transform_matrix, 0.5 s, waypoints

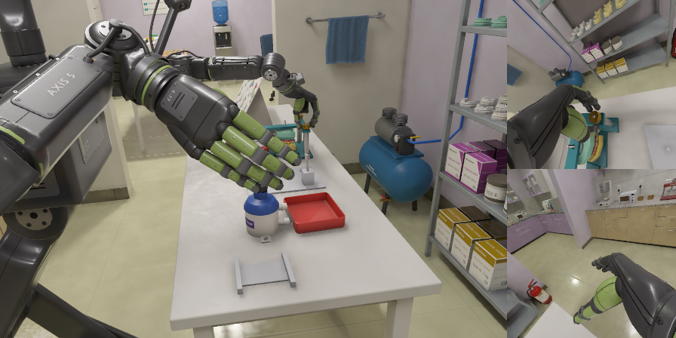R 418 -344 328, 73 18 -66, 24 -97 0, 96, tips 15 -12 123, 21 106 124, 4 106 125, -13 107 122, -28 104 102. L 650 368 119, 3 -1 -100, -91 -42 -2, 26, tips 10 -24 124, 30 -62 125, 10 -68 125, -10 -40 64, -21 -40 57. Base. Camera 355 -784 497, 9 91 -41, 99 -13 -6
right matrix: 0.636 0.244 0.732 0.418 0.160 -0.970 0.185 -0.344 0.755 0.000 -0.656 0.328; gripper: 0.096; thumb: 0.015 -0.012 0.123; index: 0.021 0.106 0.124; middle: 0.004 0.106 0.125; ring: -0.013 0.107 0.122; little: -0.028 0.104 0.102
left matrix: 0.420 -0.907 0.027 0.650 -0.907 -0.420 -0.008 0.368 0.018 -0.021 -1.000 0.119; gripper: 0.026; thumb: 0.010 -0.024 0.124; index: 0.030 -0.062 0.125; middle: 0.010 -0.068 0.125; ring: -0.010 -0.040 0.064; little: -0.021 -0.040 0.057
base: 0.000 0.000 0.000

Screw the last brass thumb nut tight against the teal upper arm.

right matrix: 0.635 0.244 0.733 0.418 0.159 -0.970 0.185 -0.344 0.756 -0.001 -0.655 0.328
left matrix: 0.419 -0.908 0.028 0.650 -0.908 -0.419 -0.008 0.368 0.019 -0.022 -1.000 0.119; gripper: 0.009; thumb: 0.019 -0.037 0.123; index: 0.019 -0.059 0.124; middle: 0.002 -0.055 0.123; little: -0.021 -0.040 0.056
